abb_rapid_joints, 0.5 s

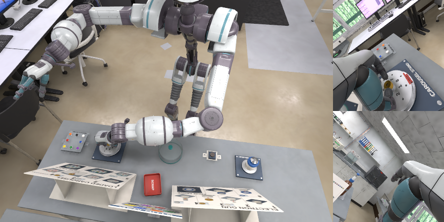R joints 70 81 -46 112 23 -31 52, 783 -483 414, 74 -11 -66, 67 18 72, 85, tips 21 -14 152, 22 129 153, 9 54 93. L joints 81 13 -75 77 77 -54 -22, 729 -207 46, 2 -5 -100, -21 98 -5, 14, tips 24 -34 133, 26 -82 136, 9 -54 93. Torso joints 515. Camera 1058 344 1104, -53 -26 -81, -42 91 -2
T_ROB_R: MoveAbsJ [69.9,80.5,-45.5,112.0,22.7,-31.2,51.6], vmax, fine, tool0;
T_ROB_R: g_MoveTo 85.4;
T_ROB_R: Set_thumb [21.5,-13.8,151.8];
T_ROB_R: Set_index [21.7,129.4,152.5];
T_ROB_R: Set_middle [8.7,54.5,93.2];
T_ROB_L: MoveAbsJ [81.5,13.2,-74.6,77.1,76.7,-54.4,-22.2], vmax, fine, tool0;
T_ROB_L: g_MoveTo 14.4;
T_ROB_L: Set_thumb [24.1,-33.7,133.1];
T_ROB_L: Set_index [25.6,-82.5,135.5];
T_ROB_L: Set_middle [8.8,-54.4,93.1];
Set_torso [514.6];

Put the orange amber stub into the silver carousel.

T_ROB_R: MoveAbsJ [75.4,74.9,-56.5,109.7,35.5,-55.1,59.6], vmax, fine, tool0;
T_ROB_R: Set_thumb [21.2,-13.5,151.9];
T_ROB_R: Set_index [22.1,129.5,152.5];
T_ROB_R: Set_middle [8.6,54.4,93.1];
T_ROB_L: MoveAbsJ [81.6,13.3,-74.7,77.4,76.6,-54.5,-21.9], vmax, fine, tool0;
T_ROB_L: g_MoveTo 14.7;
T_ROB_L: Set_thumb [24.4,-33.2,133.0];
T_ROB_L: Set_index [25.4,-82.5,135.5];
T_ROB_L: Set_middle [8.8,-54.5,93.3];
Set_torso [513.1];
